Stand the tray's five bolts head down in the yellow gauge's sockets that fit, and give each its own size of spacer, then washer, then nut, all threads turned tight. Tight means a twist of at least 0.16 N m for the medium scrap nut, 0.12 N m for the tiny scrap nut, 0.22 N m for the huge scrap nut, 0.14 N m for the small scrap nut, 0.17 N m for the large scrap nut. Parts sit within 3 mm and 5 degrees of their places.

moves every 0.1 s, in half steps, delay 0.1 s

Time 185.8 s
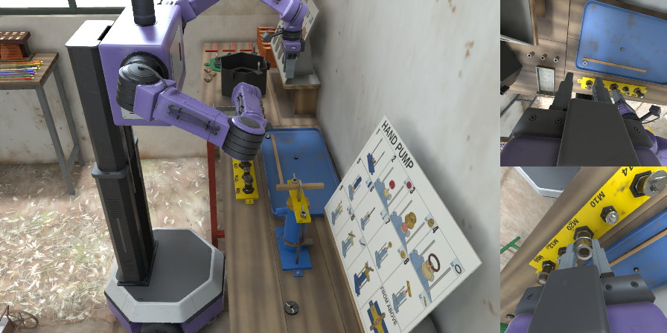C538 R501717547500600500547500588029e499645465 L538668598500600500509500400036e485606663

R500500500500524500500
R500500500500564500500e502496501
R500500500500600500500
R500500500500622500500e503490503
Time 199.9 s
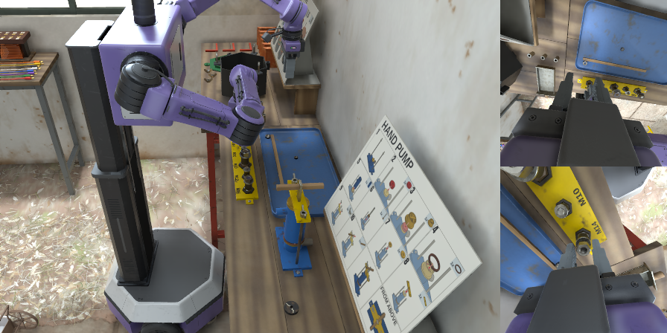C538 R498718580499600500402499518031e500657496 L538668598500600500508500400036e485606663

R500500500500468500469
hold
hold
hold
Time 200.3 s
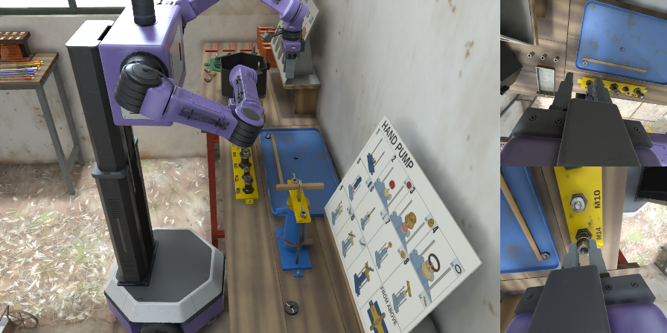C538 R498718580500600500401500486021e499657496 L538668598500600500509500400036e485606663

R498500499500524500500e498504499
R498500499500568500500
R498500499500608500500e504492498
R500500500500630500500e506488500
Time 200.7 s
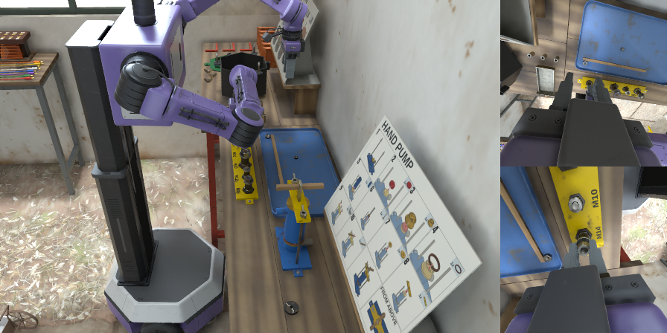C538 R498718580500600500400500499021e499657496 L538668598500600500509500400036e485606663

R500500500500636500500
R500500500500638500500e506484502
R500500500500640500500
R500500500500640500500e506486502
